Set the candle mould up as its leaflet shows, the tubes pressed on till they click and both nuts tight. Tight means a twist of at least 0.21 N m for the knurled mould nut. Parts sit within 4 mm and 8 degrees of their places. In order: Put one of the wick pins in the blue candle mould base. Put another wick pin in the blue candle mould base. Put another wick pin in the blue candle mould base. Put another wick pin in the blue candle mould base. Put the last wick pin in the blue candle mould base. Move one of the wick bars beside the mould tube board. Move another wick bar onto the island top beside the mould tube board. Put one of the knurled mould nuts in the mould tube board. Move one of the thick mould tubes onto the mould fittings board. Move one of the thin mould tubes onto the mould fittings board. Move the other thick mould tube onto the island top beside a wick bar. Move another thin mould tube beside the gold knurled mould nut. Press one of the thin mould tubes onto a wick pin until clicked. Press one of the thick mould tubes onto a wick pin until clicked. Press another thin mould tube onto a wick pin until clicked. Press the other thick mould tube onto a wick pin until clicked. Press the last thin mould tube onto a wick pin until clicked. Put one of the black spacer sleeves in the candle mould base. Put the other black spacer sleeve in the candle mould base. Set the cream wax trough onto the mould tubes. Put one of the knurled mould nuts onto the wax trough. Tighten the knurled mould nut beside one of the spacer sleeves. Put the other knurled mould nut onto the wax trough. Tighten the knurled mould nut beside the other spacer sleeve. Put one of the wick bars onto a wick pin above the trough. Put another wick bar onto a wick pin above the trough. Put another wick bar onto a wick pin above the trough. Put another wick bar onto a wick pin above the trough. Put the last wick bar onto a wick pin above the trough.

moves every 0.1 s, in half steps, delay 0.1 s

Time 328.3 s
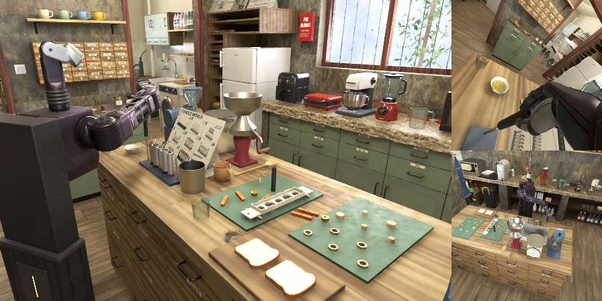C519 R393592657500600500477501597013t513526604i520551605m505551605r492536547l482535542e420554571

hold
hold
R500498497
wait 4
R496502495501500498500
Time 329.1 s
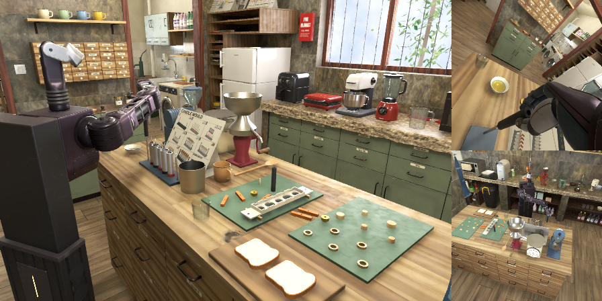C519 R393592657500600500477500597013t513526604i520551605m505551605r492536547l482535542e420554571

R496506492
R496508492501500498500
R497510493501500498500
R498512496
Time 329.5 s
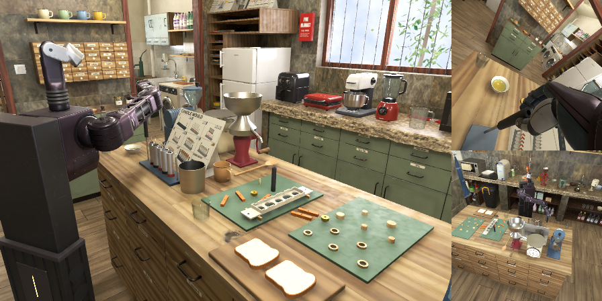C519 R393593656501600500477500597013t513526604i520551605m505551605r492536547l482535542e422554571

R498512499
R498510499
R497510498
R497510498
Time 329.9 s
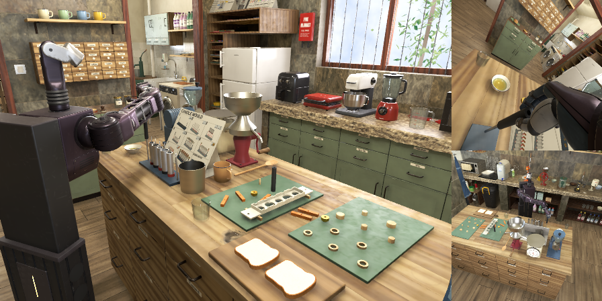C519 R393595656502600500477500597013t513526604i520551605m505551605r492536547l482535542e423555571

R498512499
R498512499
R498510499
R498498499t499512497i499496499
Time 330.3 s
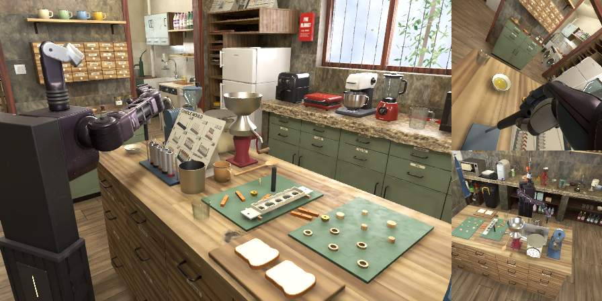C519 R393597656501600501477500597012t513526604i520551605m505551605r492536547l482535542e423556571

Rm500493497
R497494498
hold
hold
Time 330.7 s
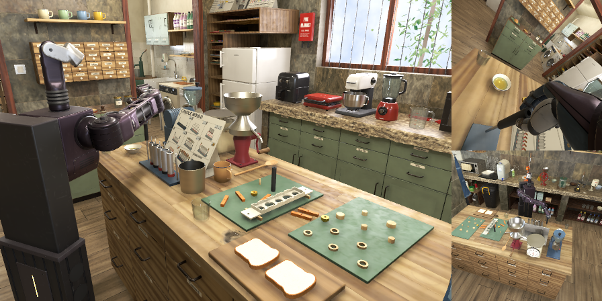C519 R393597656501600500477500597013t512526605i519551605m505551605r492536547l482535542e423556571

hold
R502498501498500503500t500510497i500497499
R504500505494500505500
R498500506494500501500
R490500503496500495500
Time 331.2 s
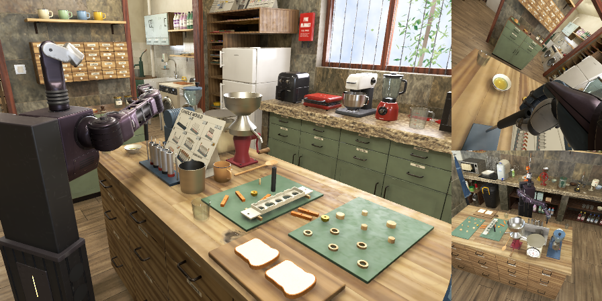C519 R394597656500600499477501597013t512526605i520551605m505551605r492536547l482535542e422557571

R487498498501500488500
R487498491505500489500
R494500488510500493500
R501500486512500501500
